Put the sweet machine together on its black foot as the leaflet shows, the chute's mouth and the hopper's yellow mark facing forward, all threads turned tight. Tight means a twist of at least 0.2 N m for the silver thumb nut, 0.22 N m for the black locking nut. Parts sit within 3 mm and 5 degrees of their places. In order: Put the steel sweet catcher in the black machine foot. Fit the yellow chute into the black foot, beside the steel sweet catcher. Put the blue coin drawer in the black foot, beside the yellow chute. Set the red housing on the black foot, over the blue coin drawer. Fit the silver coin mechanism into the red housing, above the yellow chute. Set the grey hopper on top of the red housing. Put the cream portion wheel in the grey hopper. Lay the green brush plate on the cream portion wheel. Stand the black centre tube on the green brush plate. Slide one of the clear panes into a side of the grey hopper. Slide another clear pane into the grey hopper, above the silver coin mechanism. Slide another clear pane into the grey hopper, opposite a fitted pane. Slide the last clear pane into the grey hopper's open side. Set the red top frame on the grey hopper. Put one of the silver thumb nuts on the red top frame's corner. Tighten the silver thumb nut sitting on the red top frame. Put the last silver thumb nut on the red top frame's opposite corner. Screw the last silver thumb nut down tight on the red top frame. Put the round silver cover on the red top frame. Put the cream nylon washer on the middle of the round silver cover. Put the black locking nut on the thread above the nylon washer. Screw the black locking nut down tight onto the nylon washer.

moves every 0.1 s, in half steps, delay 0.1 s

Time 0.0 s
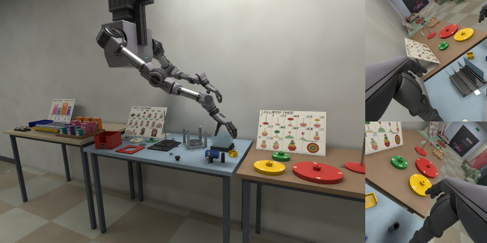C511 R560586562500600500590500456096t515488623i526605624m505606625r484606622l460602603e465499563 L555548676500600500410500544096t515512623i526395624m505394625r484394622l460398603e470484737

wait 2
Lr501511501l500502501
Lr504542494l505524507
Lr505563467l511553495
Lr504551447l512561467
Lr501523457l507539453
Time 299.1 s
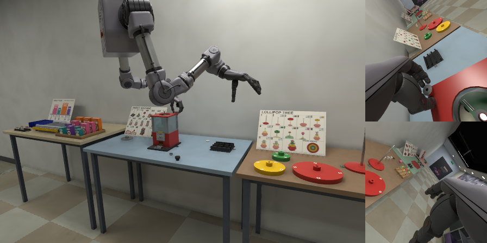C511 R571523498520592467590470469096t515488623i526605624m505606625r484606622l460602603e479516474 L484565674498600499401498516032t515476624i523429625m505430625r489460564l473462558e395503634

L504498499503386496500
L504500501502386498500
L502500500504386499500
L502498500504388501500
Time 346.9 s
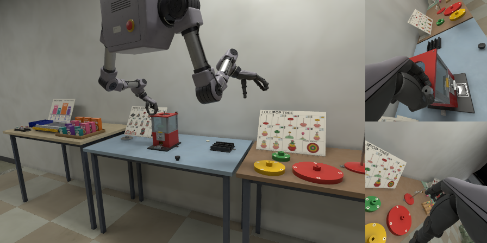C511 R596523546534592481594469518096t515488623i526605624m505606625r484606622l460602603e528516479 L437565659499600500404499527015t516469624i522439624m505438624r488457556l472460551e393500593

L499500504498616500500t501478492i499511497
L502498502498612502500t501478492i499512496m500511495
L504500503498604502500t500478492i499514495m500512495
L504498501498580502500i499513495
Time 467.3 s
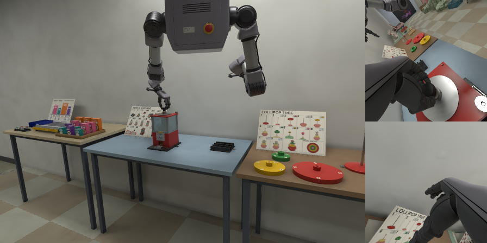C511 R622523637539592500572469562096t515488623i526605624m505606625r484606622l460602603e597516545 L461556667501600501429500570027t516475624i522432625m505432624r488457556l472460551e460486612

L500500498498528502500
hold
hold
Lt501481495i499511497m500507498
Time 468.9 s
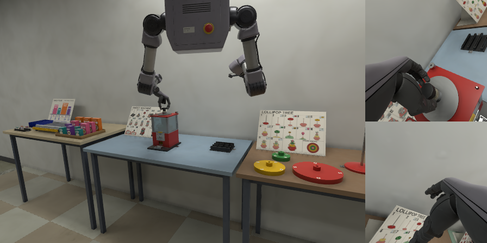C511 R622523637539592500572470562096t515488623i526605624m505606625r484606622l460602603e597516545 L461556667500600499441499420041t515481624i523425625m505425625r489459564l473462558e447513571

L500500502504384501500m500500501r500501503
L502500502502386502500
L502498502502386502500
L500498502502388502500r500500501
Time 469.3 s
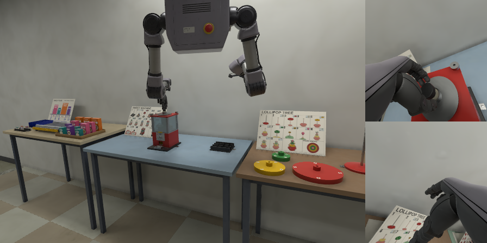C511 R623523637539592500572469562096t515488623i526605624m505606625r484606622l460602603e597516545 L461556667501600499509499400041t515481624i523425625m505425626r489460565l473462559e466517563

L500500502501388504500
L501500504499388504500
L501500504500386502500
L499498504499388504500
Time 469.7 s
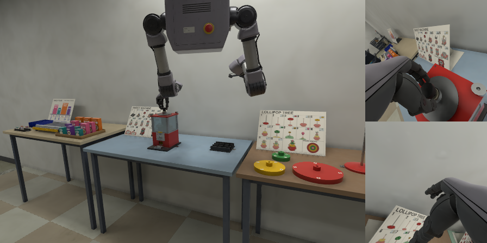C511 R623523637539592500572469562096t515488623i526605624m505606625r484606622l460602603e597516545 L461556667502600500580498440041t515481624i523425625m505425626r489460566l473462559e481514571

L500498502499388504500
L500498502500386502500
L500498502500388502500
L498498502498386502500
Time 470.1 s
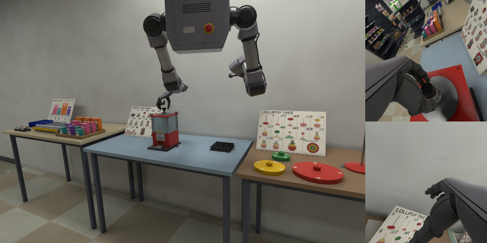C511 R622523637539592500572469562096t515488623i526605624m505606625r484606622l460602603e597516545 L461556667501600501598499518041t515481624i523425625m505425626r489460566l473462559e484504590

L498496502498388502500
L498496500498388500500
L500496498498394500500
L498494498496432499500
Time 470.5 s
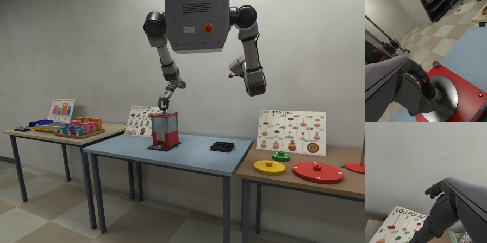C511 R622523637539592500572469562096t515488623i526605624m505606625r484606622l460602603e597516545 L461556667500600501555499583041t515481624i523425625m505425626r489460566l473462559e480487610

L498494498496474499500
hold
L500500500
hold
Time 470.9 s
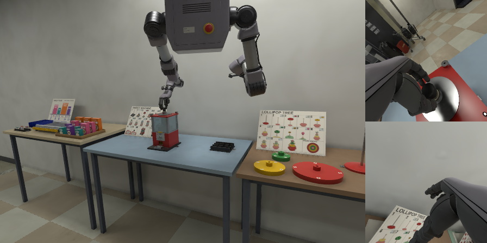C511 R622523637539592500572470562096t515488623i526605624m505606625r484606622l460602603e597516545 L461556667500600500545501589041t515481624i523425625m505425626r489460566l473462559e479483614

hold
L500500500500502500500t500499500i500502500m500503500
L500500502500506500500t500495500i499506500m500506500
L500500500500518500500t500492500i499509500m500509500
L500500500500534500500t499489500i499510500m500506500
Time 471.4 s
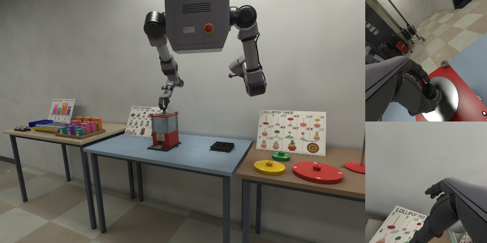C511 R622523638539592500572470562096t515488623i526605624m505606625r484606622l460602603e597516545 L461556667500600500551501586032t516477624i523430626m505430626r489460566l473462559e479485612

L502502500500566500500t499495500i499506499m500501499
L502502502500598500500t500495499i500503499m500504498r500500499
L504502501500614500500t502483495i499509497m500512496r500500497l500500498
L504502499500620500500t503472490i499515495m500517494
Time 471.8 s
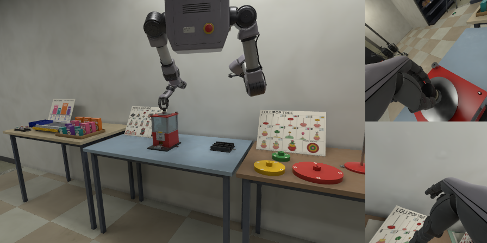C511 R622523637539592500572470562096t515488623i526605624m505606625r484606622l460602603e597516545 L461556667500600499591500541029t515475624i522432626m505431626r489460565l473462559e483499597

L502502500502622500500t503469488i499517494m500517493r500500497l500500497
L502502500502618500500t503469489i499518495m500518493r500500497
L502502498502618500500l500500498
L502502498500618500500t503469488r500500497l500500498
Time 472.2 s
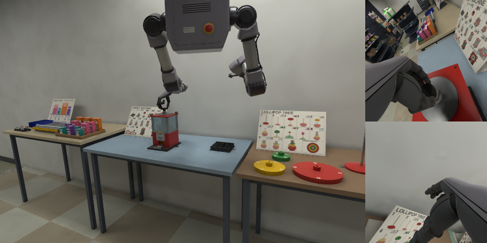C511 R622523637539592500572470562096t515488623i526605624m505606625r484606622l460602603e597516545 L461556667501600499590499457027t515475624i522433625m505432625r489460561l473462556e483512575

L502502498502620500500r500500497l500500498
L502502498502618500500
L500502498500618500500r500499497l500499498
L500502500500622498500
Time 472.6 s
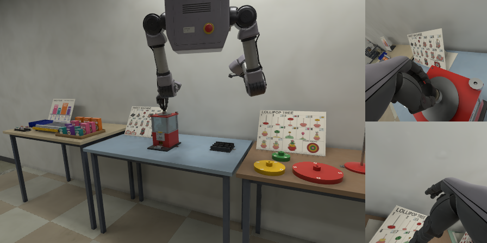C511 R622523637539592500572470562096t515488623i526605624m505606625r484606622l460602603e597516545 L461556667499600499536499407027t516475624i522433625m505432625r489460558l473462554e471517563

L500502500500622498500
L500502498500620498500r500499499l500499498
L500502498500618498500
L498502500498618498500
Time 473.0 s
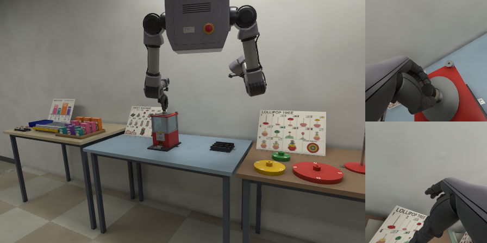C511 R622523637539592500572470562096t515488623i526605624m505606625r484606622l460602603e597516545 L461556667499600500443499418027t515475624i522434625m505433625r488458556l472461552e450514568

L498502500498620498500
L498502500498620498500
L498502500498618498500
L498502502498616500500
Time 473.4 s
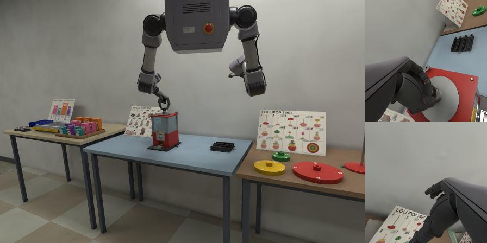C511 R622523637539592500572469562096t515488623i526605624m505606625r484606622l460602603e597516545 L461556667499600501402499480027t516475624i522433625m505433625r488458556l472461551e446505588

L500502502498596500500
L500500500498576500500
L500500500498566500500
L500502502498562502500
